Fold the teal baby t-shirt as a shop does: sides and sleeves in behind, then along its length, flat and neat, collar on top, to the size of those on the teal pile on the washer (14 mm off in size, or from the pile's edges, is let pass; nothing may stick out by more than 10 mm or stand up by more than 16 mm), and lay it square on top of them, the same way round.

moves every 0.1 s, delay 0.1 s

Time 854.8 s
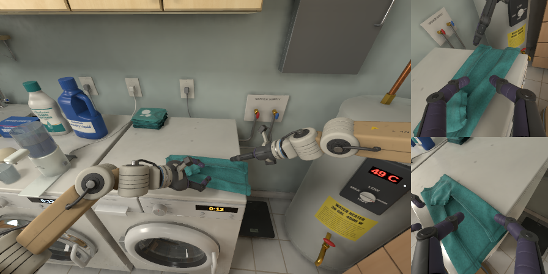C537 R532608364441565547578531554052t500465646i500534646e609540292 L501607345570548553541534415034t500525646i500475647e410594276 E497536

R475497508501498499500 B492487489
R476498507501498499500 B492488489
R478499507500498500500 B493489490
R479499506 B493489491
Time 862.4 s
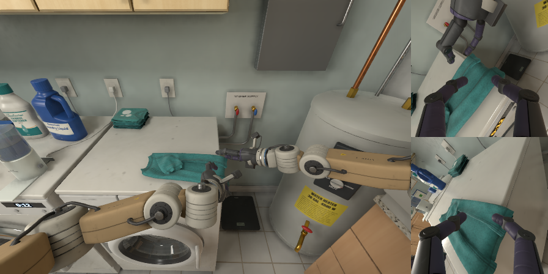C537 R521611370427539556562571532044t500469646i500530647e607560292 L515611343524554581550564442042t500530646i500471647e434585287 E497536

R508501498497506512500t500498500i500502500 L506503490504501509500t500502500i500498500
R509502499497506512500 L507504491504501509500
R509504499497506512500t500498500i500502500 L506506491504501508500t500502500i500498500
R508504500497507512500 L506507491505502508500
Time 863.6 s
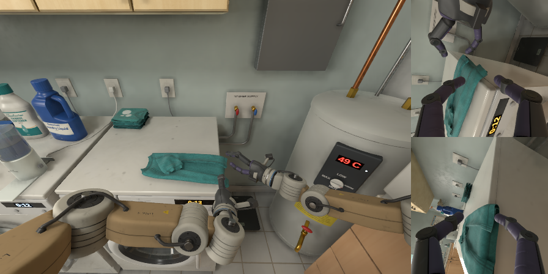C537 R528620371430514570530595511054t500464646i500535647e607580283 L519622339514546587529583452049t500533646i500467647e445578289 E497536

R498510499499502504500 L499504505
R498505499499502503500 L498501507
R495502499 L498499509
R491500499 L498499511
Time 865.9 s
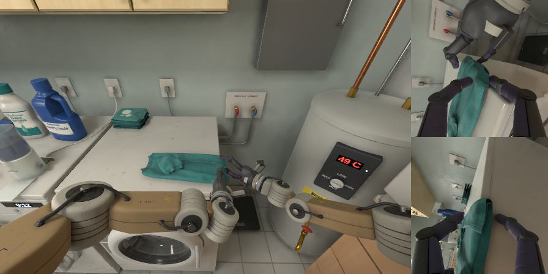C537 R522625373430512571525596509054t500464646i500535647e598586284 L518621349514546588527584452025t500523645i500481645e445574291 E497536

R496498501 L501497499t500499501i500499502
L501497499t500497499i500504499
L502497498t500491497i500513495
L502497498t500497501i500503501
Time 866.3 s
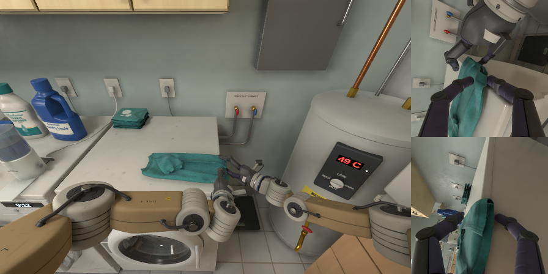C537 R520625374430512571525596509054t500464646i500535647e597586285 L519620349514546588527584452020t500520645i500483646e446574290 E497536

Lt500499502
L501498499t500499502i500499503
L501499498t500496501i500503501
Lt500495500i500505500
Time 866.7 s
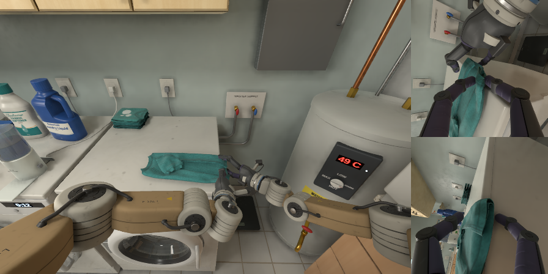C537 R520625374430512571525596509054t500464646i500535647e597586285 L520620349514546588527584452010t500515646i500488647e447574290 E497536

L500499498t500494500i500505500
Lt500494500i500506500
L500499498t500494500i500506500
Lt500493499i500507499
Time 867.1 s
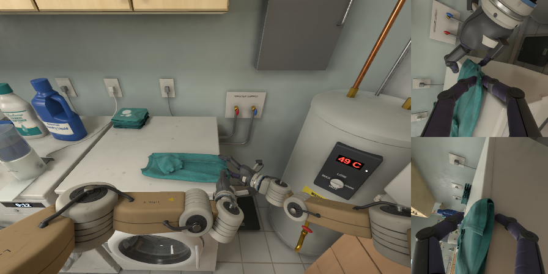C537 R520625374430512571525596509054t500464646i500535647e597586285 L520620348514546588527584452003t500510647i500491648e447575290 E497536

Lt500495498i500505498
Lt500488494i500517492
Lt500481490i500528485
Lt500477487i500534480
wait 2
R498498500501500500500
R497497500t500501500i500498500
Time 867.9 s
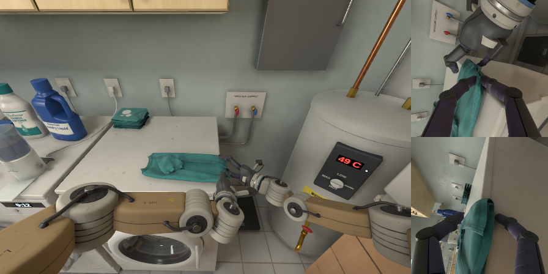C537 R520625374430512571525596509054t500464646i500535647e597586285 L521620348514546588527584452000t500508647i500491648e447575290 E497536

R496496500i500499500
R497494499
R499494498t500505499i500492498
R499494498t500510498i500484497
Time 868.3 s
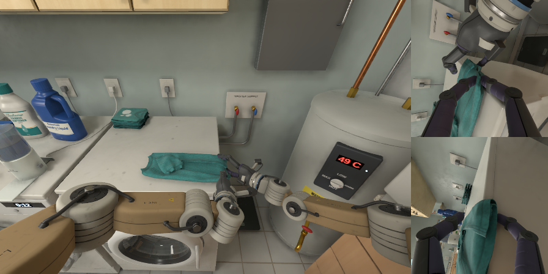C537 R520624374430511571525596509050t500466646i500533646e597586285 L521620348514546588527584452000t500508647i500491648e447575290 E497536

R499494498t500516497i500476494
R499494498t500516496i500478493
R499493497t500511498i500484496
R499494498t500493503i500512505
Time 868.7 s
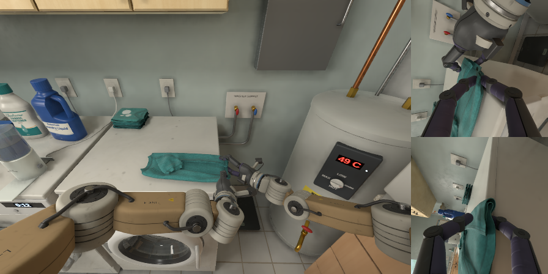C537 R520622373430511571525596509008t500485642i500510640e598585285 L520620348514546588527584452000t500508647i500491648e447575290 E497536

R500495498
R501495498t500494503i500512505
R500497498i500510504
R501495498t500504500i500501501
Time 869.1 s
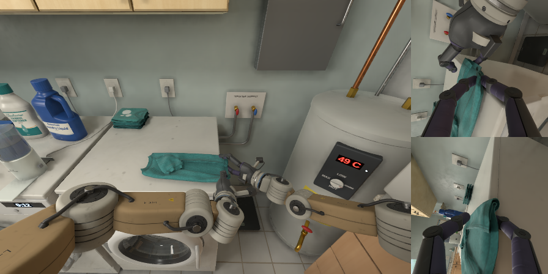C537 R520621373430511571525596509030t500476646i500522646e599584285 L521620348514546588527584452000t500508647i500491648e447575290 E497536

Rt500504499i500492498
R502496498t500510497i500482494
R502497498t500515494i500475490
R502497498t500502501i500500501
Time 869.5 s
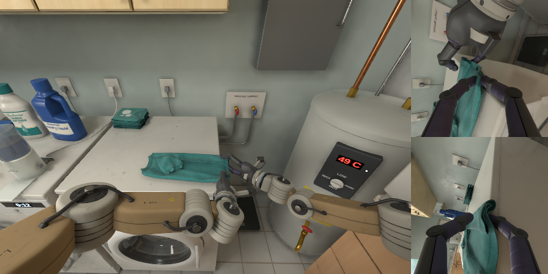C537 R521620373430511571525596509004t500487643i500507642e601584285 L521620348514546588527584452000t500508647i500491648e447575290 E497536

R502498498t500498502i500503503
Rt500506499i500493498
R500498498t500513494i500481491
Rt500510496i500486494
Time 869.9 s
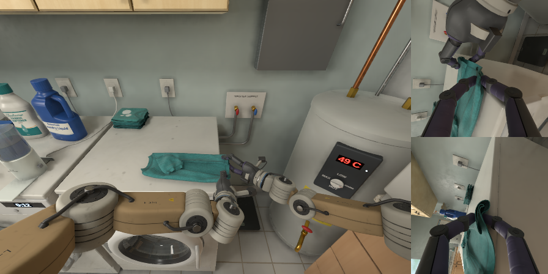C537 R522620373430511571525596509001t500489644i500507643e601583284 L521620348514546588527584452000t500508647i500491648e447575290 E497536

Rt500505499i500493498
Rt500502500i500497500
Rt500501500i500499500
Rt500501500i500499500
Rt500500501i500500501
Rt500501500
Rt500507497i500491496
Rt500514494i500480490
Rt500517492i500477487
Ri500477487
R499496499500499498500 L499495499500499498500
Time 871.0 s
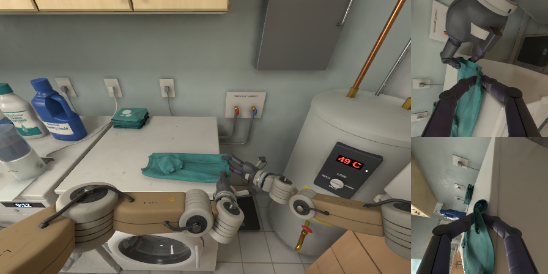C537 R522620372430511571525596509000t500490645i500506644e601583284 L521620348514546588527584452000t500508647i500491648e447575290 E497536

R499493500499499496500 L499490499499498497500
R499491500498499495500 L498488499499498496500
R498490500498499494500 L496488499500498495500
R497490499498498492500 L496488499500497493500
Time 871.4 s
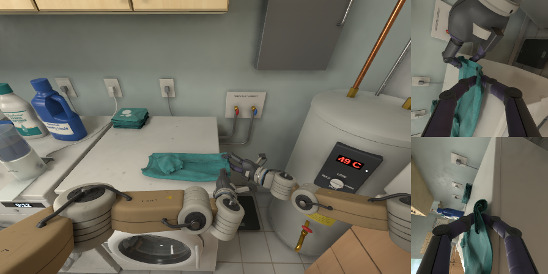C537 R522618373430517570531595508000t500490645i500507644e603579286 L520617348515546588533581452000t500508647i500491648e446575290 E497536

R496488499498498489500 L496486499499496491500
R495486500497497488500 L494486499498496490500
R494485500496497488500t500517492e500473512 L493487500499496490500
R493484499496497488500e498471513 L492487500499496490500
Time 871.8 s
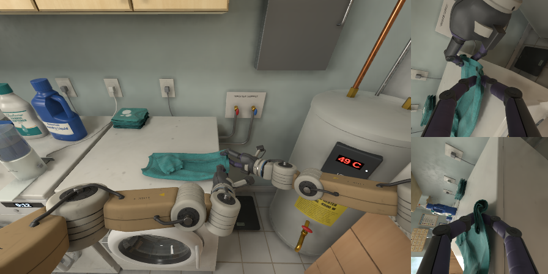C537 R520613373431530566545589505000t500490645i500507645e605570290 L518612348516546587546575452000t500508647i500491648e442576291 E497536

R493484499497498488500 L492486500499496490500
R493484500497498488500i500476487 L491487499498496490500
R492484500497497488500 L490487500498496490500
R491485500497498488500 L491488500498495489500
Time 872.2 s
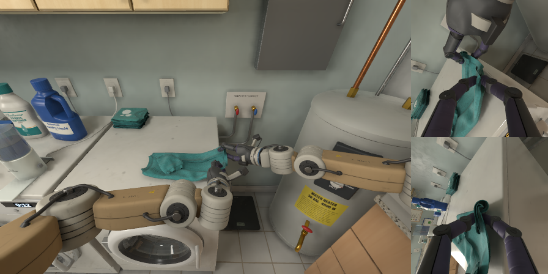C537 R518608373435543563557582504000t500490645i500507645e604561293 L515607349517546587557567453000t500508647i500491648e439577291 E497536

R491487500498499489500 L491488500498494487500
R490487499498499490500 L490489499498494486500
R490488499498499491500 L489489500498494486500
R488488500498499491500 L489489500498493485500
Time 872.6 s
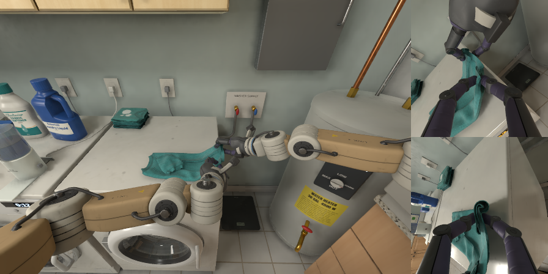C537 R514603373442555560570572502000t500490645i500507645e598551298 L511602349519546587574551457000t500508647i500491648e433579290 E497536

R488489500499499491500 L489490500497493485500
R488489500499499490500 L488490500497493485500
R488489500499499491500 L487490500497493486500
R487490500499499491500i500475486 L487491500498494486500
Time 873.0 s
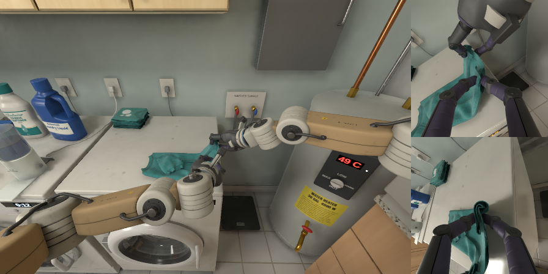C537 R510600374448563558578562502000t500490645i500507645e590544301 L507599350520546586587532463000t500508647i500491648e429582288 E497536

R487490500499500491500 L487492500498494486500
R491492499499500494500 L491494500499496491500
R496496498 L496496499500498496500
L500498499
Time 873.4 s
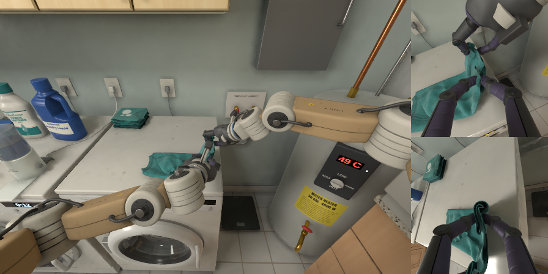C537 R507597374453568557583556502000t500490645i500507645e584540302 L504597350521545586592519467000t500508647i500491648e426584287 E497536

R500499499
hold
hold
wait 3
B501506500
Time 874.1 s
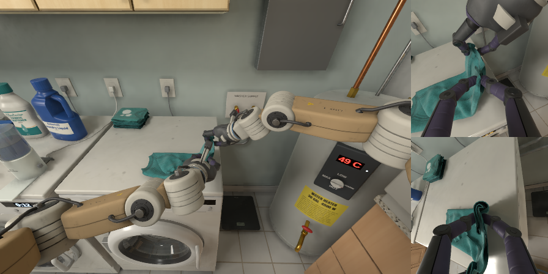C537 R506598374453568557583556502000t500490645i500507645e583540302 L504597350521545587592519467000t500508647i500491648e426583287 E497536

B503519500
B505534500
B507547500
B509555500
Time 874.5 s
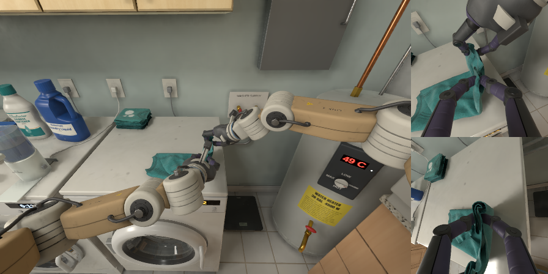C537 R505598375453567557583556502000t500490645i500507645e581540303 L502597350521545587592520467000t500508647i500491648e423584287 E497536

B509557500
B509555500
B507548500
B505534500
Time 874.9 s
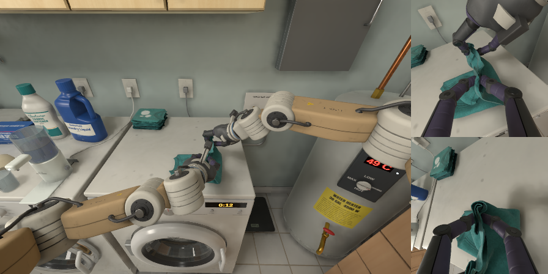C537 R507598374453568557583556502000t500490645i500507645e582540302 L504597350521545587592519467000t500508647i500491648e424583288 E497536

B503518500
hold
hold
hold
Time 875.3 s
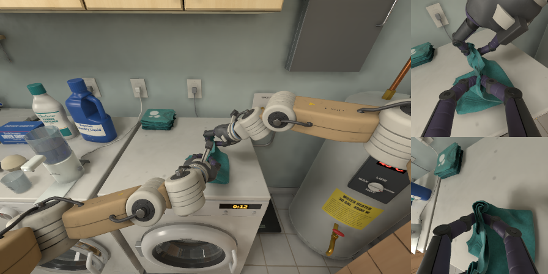C537 R507597374453568557583556502000t500490645i500507645e585540302 L504597350521545587592519467000t500508647i500491648e427583288 E497536

hold
hold
hold
hold
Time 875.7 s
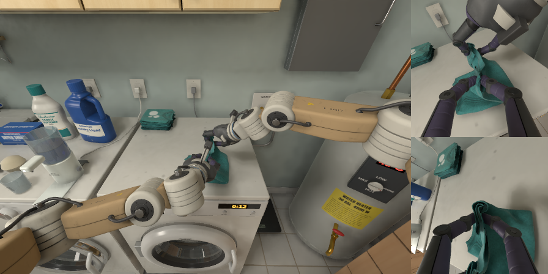C537 R507598374453568557583556502000t500490645i500507645e584540302 L504597350521545587592519467000t500508647i500491648e426583287 E497536

R496500499502499496500 L496501499499496494500
R491501499503498493500 L491503499498493488500
R488502499504497491500 L488503500497491485500
R489503499504497491500 L489504500497491485500
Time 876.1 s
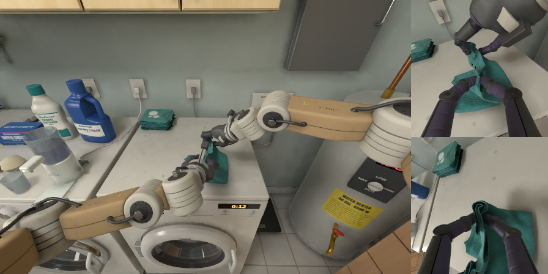C537 R505598375455569557585552504000t500490645i500507645e580539303 L502598350521545587595511472000t500508647i500491648e424583287 E497536

R490503499505498491500 L491504499497491486500
R490503498505498491500 L491505499497491486500e497506496
R491503499504498491500 L491505499497491486500e499508494
R492504499504497491500 L491505499498491485500e500508494
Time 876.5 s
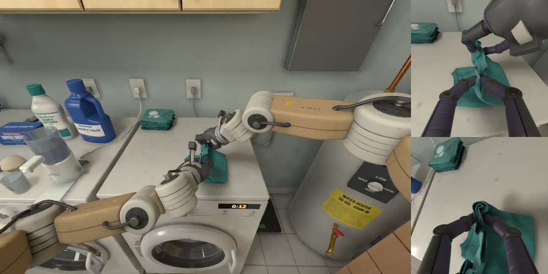C537 R500600375463571560592538511000t500490645i500507645e570537303 L497600351519545587598487486000t500508647i500492648e422585286 E497536

R492504499504497492500 L492505500498491485500
R492505499504497492500 L492506500498491486500
R492505499504497491500 L493506499498491487500e503510494
R493505499504496491500 L493506499498492488500e505512492
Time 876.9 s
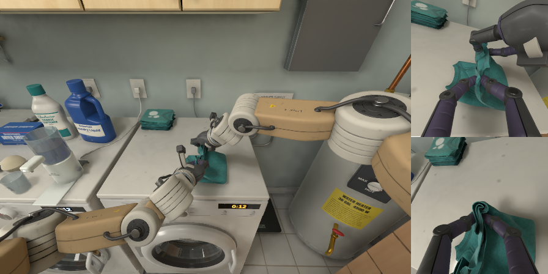C537 R497603375469572563595526517000t500490645i500507645e563537303 L494603351517545588594466499000t500508647i500492648e422588284 E497536

R493506498504496491500 L494506499498492488500e506513491
R493506499504496492500 L494506499499492488500e506512491
R493507499504495492500 L494507499499492488500e507515489
R494507499504495492500 L494507499498492488500e509516486
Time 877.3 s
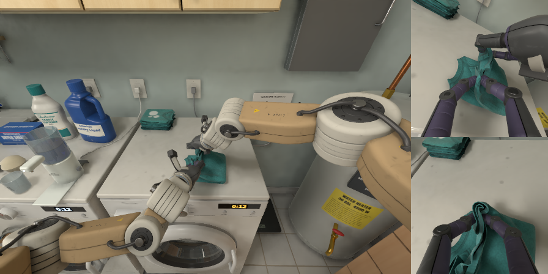C537 R494606376474572565596513524000t500490645i500507645e556538302 L491606351516545588586450510000t500508647i500492648e424593280 E497536

R495507498504496492500 L495508499498492488500e510517484
R496507499504496492500 L495507499499492489500e510517484
R497504499 L497504498500495493500t500478488
R499501499501499498500
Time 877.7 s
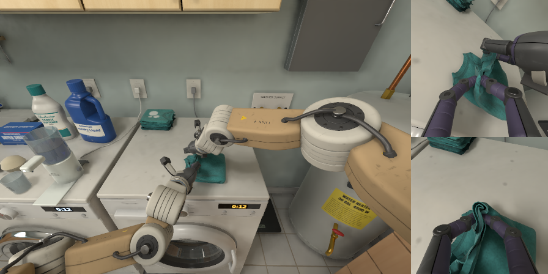C537 R492610376478571567595501530000t500490645i500507645e551540301 L489610352514545588575437520000t500508647i500492648e427599275 E497536

hold
hold
hold
hold
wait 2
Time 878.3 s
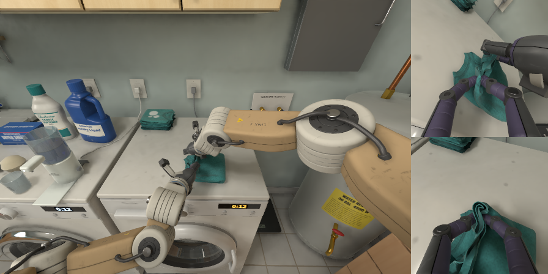C537 R492610376478571567595500531000t500490645i500507645e550540301 L489610352514545588574437521000t500508647i500492648e427599275 E497536

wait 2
R498501497501499498500 L498503499
R496504497502497496500 L496508499
R494506497502497496500 L495510499500501501500
R495507498502497496500 L495509498500501502500
R496508497502497495500 L496508498499503505500
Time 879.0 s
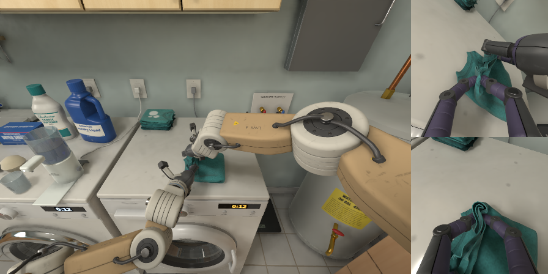C537 R490612376479571567594496533000t500490645i500507645e548541300 L487613352514545588575437521000t500508647i500492648e426601273 E497536

R497507498502497496500 L497506498499504507500
R498504498 L498503498
R500500498501499499500
L501498498
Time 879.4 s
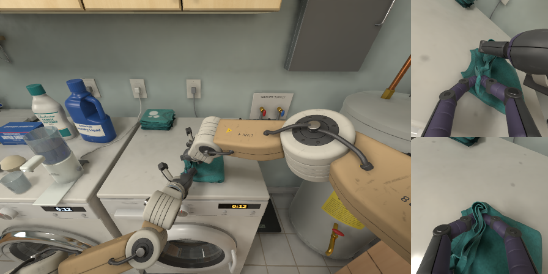C537 R489615375480571568593490537000t500490645i500507645e545543299 L486616352514547587580443518000t500508647i500492648e424602271 E497536

R501498499500500500500
hold
hold
R500500498499500502500i500476486 L500500499500503506500i500532481
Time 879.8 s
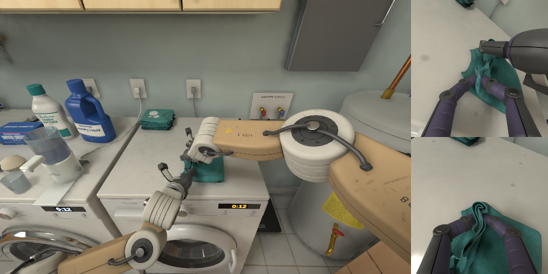C537 R489615375481570568592490537000t500490645i500507645e545543299 L486616352514547587580443518000t500508647i500492648e424602271 E497536

R499502498498500504500t500511495i500483491 L498502500500506512500t500484491i500525486
R498502498498500506500t500500499i500498498 L496502500500508515500t500499497i500506495
R497501497498500506500t500493501i500508501 L496502499499508515500t500503499i500499498
R496501497498500506500t500490501i500512501 L496501499499508515500t500512500i500489499e492496503
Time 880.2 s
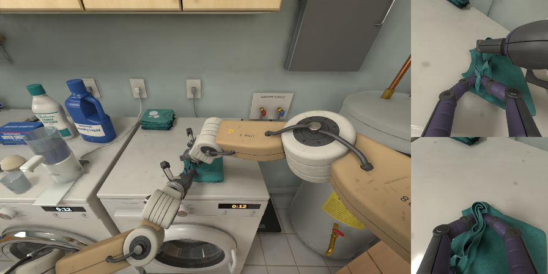C537 R488616375476571567593496537002t500489645i500508645e547544300 L484618353513549586589456511001t500509646i500491647e421601272 E497536

R497502497498500506500t500491501i500512501 L496500499499509516500t500508501i500492500
R496501498498500506500i500507501 L495500499499509516500t500510500i500489500
R495501498499500505500 L495500499499509516500t500504500i500495500
R495500498499500505500 L494499500499508515500t500502500
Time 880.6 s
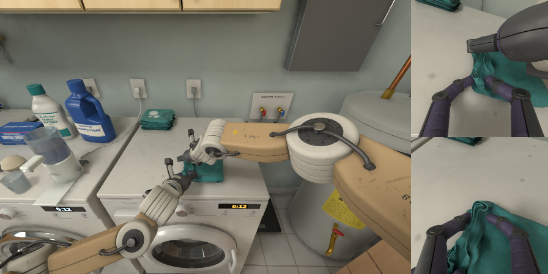C537 R485617375471571565593505537024t500479646i500520646e549546300 L482619353512553584598478500022t500520646i500481647e418599273 E497536

R495500498498500505500 L493499500499507513500
R495500498499500504500 L494499500499505509500
R495499499 L495498499499503506500
R495498499 L495497499
